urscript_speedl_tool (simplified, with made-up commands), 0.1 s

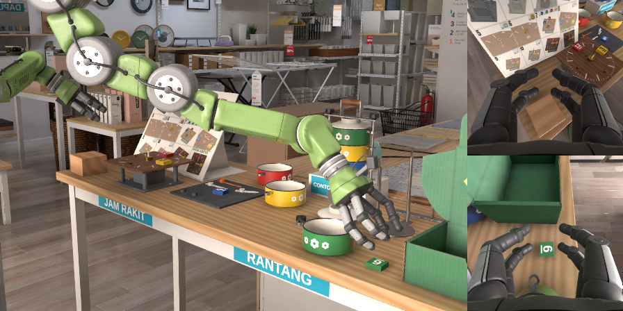R 295 391 1042, 53 71 -47, -67 0 -74, 45, tips 18 -30 147, 18 30 146, -18 30 146, -18 -30 146. L -442 264 1826, 78 62 13, 16 0 -99, 21, tips 18 18 147, 18 -18 147, -18 -18 147, -18 18 147. Base. Camera 462, 0 22 98, 100 0 0

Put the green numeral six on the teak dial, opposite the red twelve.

right: speedl(in_tool([-0.046, 0.012, 0.051, 0.01, -0.08, -0.05]), a=5)
right: rq_move(164)
right: set_thumb([0.000, 0.000, 0.000])
right: set_index([0.000, 0.000, 0.000])
right: set_middle([0.000, 0.000, 0.000])
right: set_ring([0.000, 0.000, 0.000])
left: speedl(in_tool([0.001, -0.003, 0.006, 0.00, 0.00, 0.00]), a=5)
left: rq_move(212)
left: set_thumb([0.000, 0.000, 0.000])
left: set_index([0.000, 0.000, 0.000])
left: set_middle([0.000, 0.000, 0.000])
left: set_ring([0.000, 0.000, 0.000])
set_base([0.000, 0.000, 0.00])
